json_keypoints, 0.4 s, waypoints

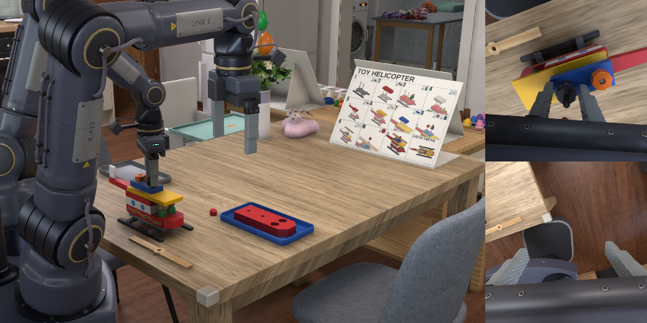R 385 -203 357, 0 0 -100, 0 -100 0, 110. L 399 251 131, 0 0 -100, 15 99 0, 36. Base. Camera -161 -1186 693, 47 82 -32, 87 -50 0
{"right": {"points": [385.5, -203.0, 477.4, 385.2, -138.1, 357.4, 385.3, -268.1, 357.5]}, "left": {"points": [399.5, 250.7, 250.8, 403.3, 278.5, 130.8, 395.1, 222.9, 130.8]}, "base": [0.0, 0.0, 0.000]}

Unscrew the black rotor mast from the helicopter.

{"right": {"points": [385.4, -203.2, 477.3, 385.2, -138.3, 357.3, 385.3, -268.3, 357.4]}, "left": {"points": [399.7, 250.6, 250.5, 417.2, 272.5, 130.5, 381.4, 229.2, 130.5]}, "base": [0.0, -0.1, 0.000]}
